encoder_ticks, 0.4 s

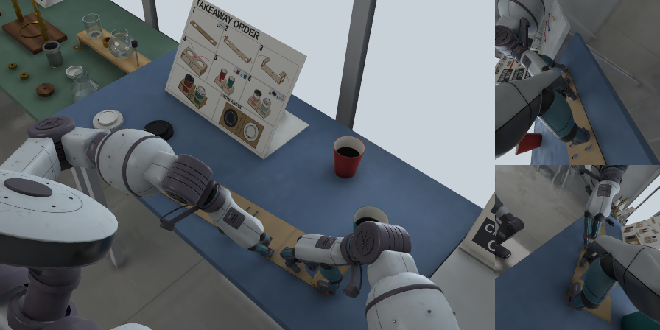R joints 99 67 -64 118 109 -67 -48, 598 -211 5, 0 5 -100, -2 100 5, 26, tips 24 27 132, 24 92 135, 8 54 93. L joints 101 37 -69 132 56 -73 -7, 588 -52 25, 43 7 -90, -4 100 6, 54, tips 22 -8 153, 21 -109 155, 8 -55 93. Torso joints 268. Base. Camera 9 -501 1067, 54 42 -73, 62 -79 0
3177,2809,1317,3385,3290,1290,1499,26,24,27,132,24,92,135,8,54,93,3203,2468,1267,3552,2683,1222,1965,54,22,-8,153,21,-109,155,8,-55,93,268,0,0,2048

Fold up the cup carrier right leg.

3225,2786,1289,3392,3209,1203,1564,29,25,22,136,24,92,135,8,55,93,3207,2461,1257,3543,2685,1208,1962,53,22,-8,153,24,-107,156,8,-55,93,268,0,0,2048
